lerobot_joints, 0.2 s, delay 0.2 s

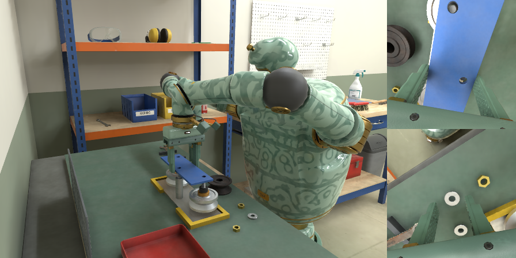R joints 125 46 -106 137 -107 94 -103, 358 -164 59, -1 1 -100, 31 95 0, 41. L joints 130 12 -106 93 146 -97 13, 480 11 125, 0 1 -100, 100 -2 0, 66. Torso joints 235. Base. Camera 822 716 446, -45 -85 -26, -88 47 0
{"right_j1.pos": 125.1, "right_j2.pos": 46.3, "right_j3.pos": -106.0, "right_j4.pos": 137.1, "right_j5.pos": -106.7, "right_j6.pos": 94.3, "right_j7.pos": -102.9, "right_grip.pos": 37, "left_j1.pos": 130.0, "left_j2.pos": 11.9, "left_j3.pos": -105.7, "left_j4.pos": 92.5, "left_j5.pos": 146.0, "left_j6.pos": -96.7, "left_j7.pos": 12.6, "left_grip.pos": 60, "t1.pos": 235.0, "forward.pos": 0.0, "left.pos": 0.0, "turn_left.pos": 0.0}

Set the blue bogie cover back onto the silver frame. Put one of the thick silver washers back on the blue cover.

{"right_j1.pos": 125.1, "right_j2.pos": 46.3, "right_j3.pos": -106.0, "right_j4.pos": 137.1, "right_j5.pos": -106.7, "right_j6.pos": 94.3, "right_j7.pos": -102.8, "right_grip.pos": 37, "left_j1.pos": 129.7, "left_j2.pos": 11.9, "left_j3.pos": -105.8, "left_j4.pos": 92.8, "left_j5.pos": 145.6, "left_j6.pos": -96.4, "left_j7.pos": 12.8, "left_grip.pos": 50, "t1.pos": 235.2, "forward.pos": 0.0, "left.pos": 0.0, "turn_left.pos": 0.0}
